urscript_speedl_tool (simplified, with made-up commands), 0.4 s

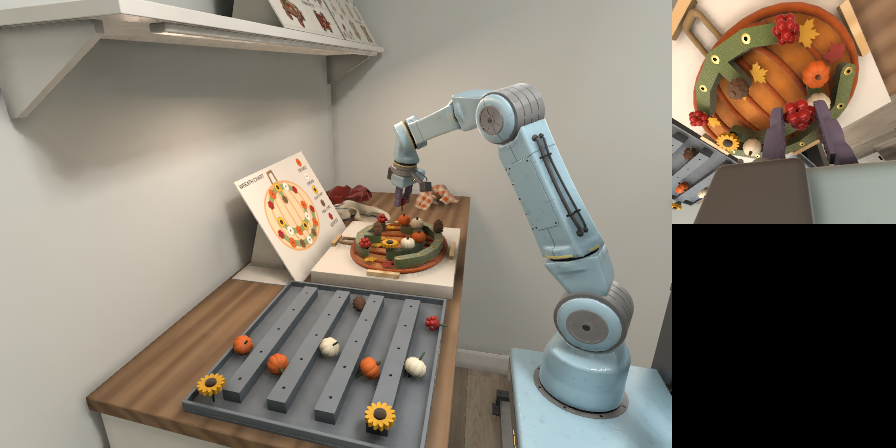R 165 350 1144, -11 98 17, 72 -3 69, 30. Base. Camera 1363, -1 34 94, 100 4 0

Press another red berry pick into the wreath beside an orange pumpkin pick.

speedl(in_tool([0.009, 0.174, 0.085, -0.07, -0.01, 0.29]), a=5)
rq_move(254)
set_base([0.000, 0.000, 0.000])
